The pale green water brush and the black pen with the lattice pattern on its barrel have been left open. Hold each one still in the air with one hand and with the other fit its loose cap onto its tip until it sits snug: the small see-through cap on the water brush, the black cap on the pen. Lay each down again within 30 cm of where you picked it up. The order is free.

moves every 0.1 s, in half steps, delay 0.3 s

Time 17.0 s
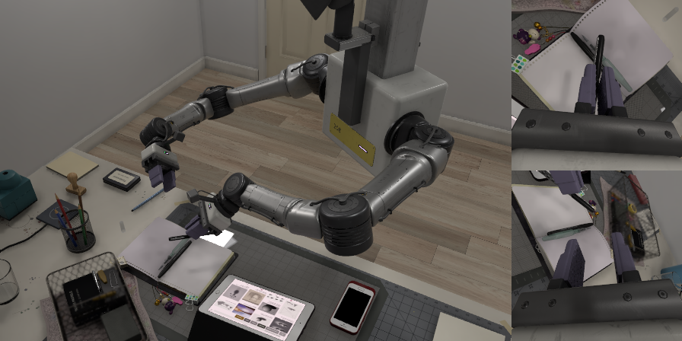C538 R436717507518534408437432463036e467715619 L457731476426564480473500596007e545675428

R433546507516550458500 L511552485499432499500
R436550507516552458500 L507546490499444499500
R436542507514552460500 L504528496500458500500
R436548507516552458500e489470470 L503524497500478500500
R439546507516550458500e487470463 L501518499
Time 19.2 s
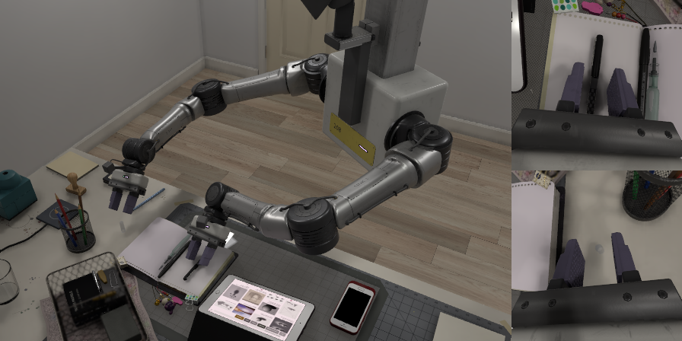C538 R402741510473564428406500535036e462704610 L460749469461564434414500551031e531693445

L483454559511498509500
L477470587514498512500
L475484594515498513500
L478492580514500512500
L485494557509500510500
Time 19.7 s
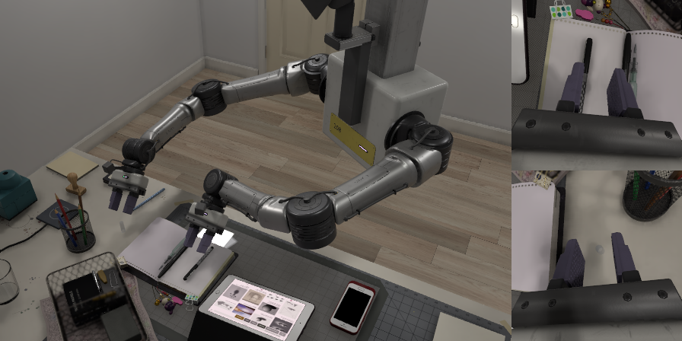C538 R402741510473564428406500535036e462704610 L458740475459565436414495550031e530689446

L492498529
hold
hold
hold
hold
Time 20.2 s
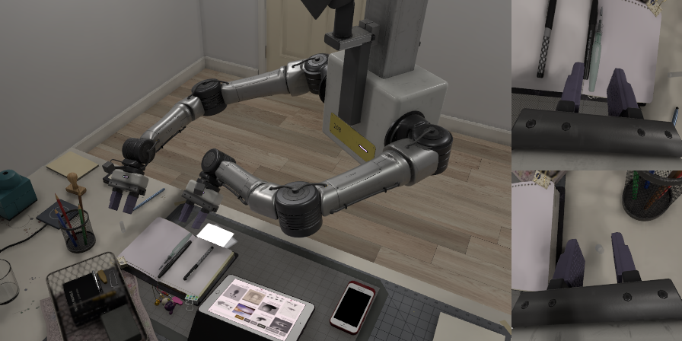C538 R402741510473564428406500535036e462704610 L453737493454567442414483548031e524691457

R499508499500500500492 L499510499500500500487
R499514496 L496520498
R499522493 L492530497
R499526490 L490534498
R498528491 L490532498
R498526491 L494524500
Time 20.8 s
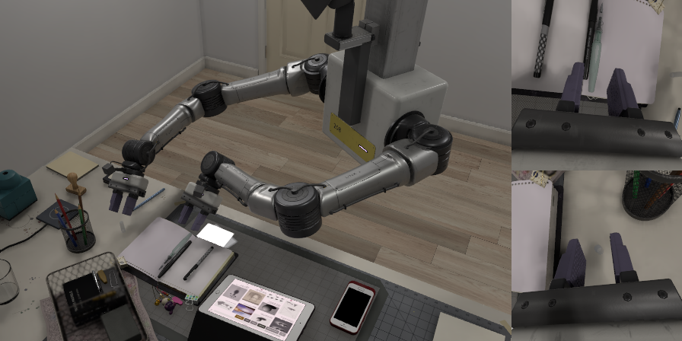C538 R402743510473564428406500535029e463705609 L452740493454567442414483548031e524692457

R496526493 L497520500
R498528491 L500520500
R498524491 L500518500e498502504
R497516494 L500512500
hold
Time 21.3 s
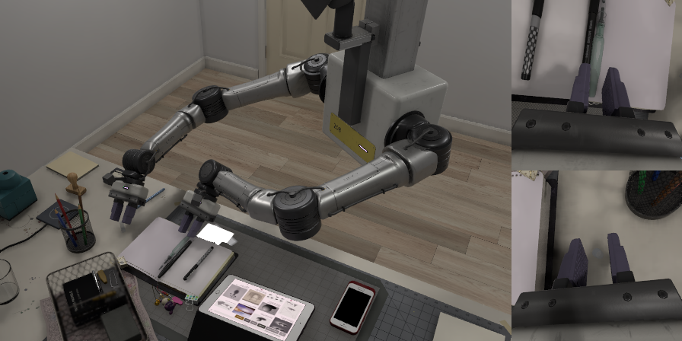C538 R401750508473564428406500535028e463709605 L451747492454567442414483548018e524696459

hold
R500500500 L500500500
hold
R500500500500500500472 L500500500500498500481
hold
L500500500
hold
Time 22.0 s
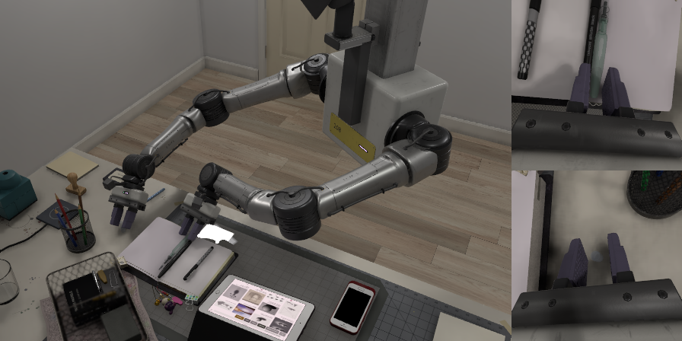C538 R401753507473564428406500535028e464710603 L451749492454567442414483548018e524696459

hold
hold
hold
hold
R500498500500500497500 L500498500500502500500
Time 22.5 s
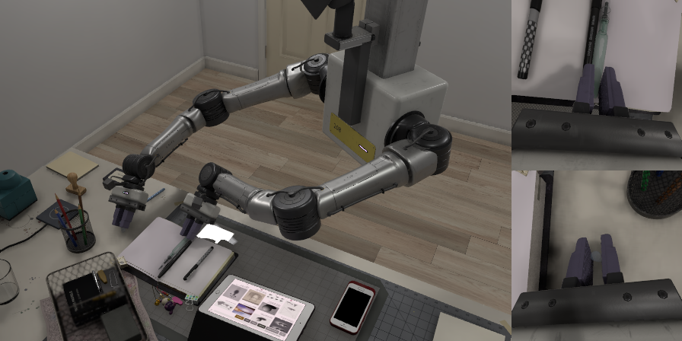C538 R401753507473564428406500535011e464710603 L451749492454567441414483548010e524696460

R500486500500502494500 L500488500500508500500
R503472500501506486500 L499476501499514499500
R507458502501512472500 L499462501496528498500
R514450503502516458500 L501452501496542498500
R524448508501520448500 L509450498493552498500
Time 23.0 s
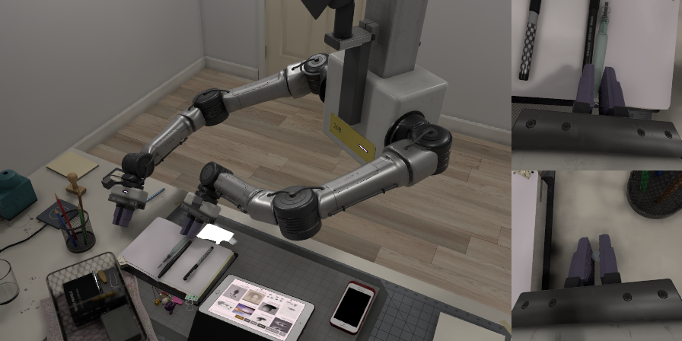C538 R401751507474565428407502536011e464710603 L451747492452567443416483551010e524696459

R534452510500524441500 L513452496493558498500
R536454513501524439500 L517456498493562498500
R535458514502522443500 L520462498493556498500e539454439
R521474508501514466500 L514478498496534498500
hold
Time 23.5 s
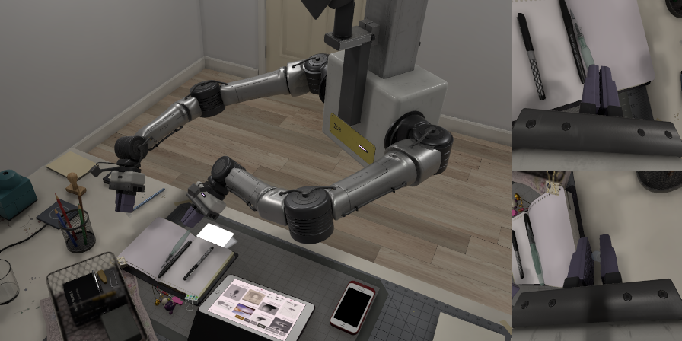C538 R406738508492573432423539551012e462702604 L453736492434565464443488582000e529686447

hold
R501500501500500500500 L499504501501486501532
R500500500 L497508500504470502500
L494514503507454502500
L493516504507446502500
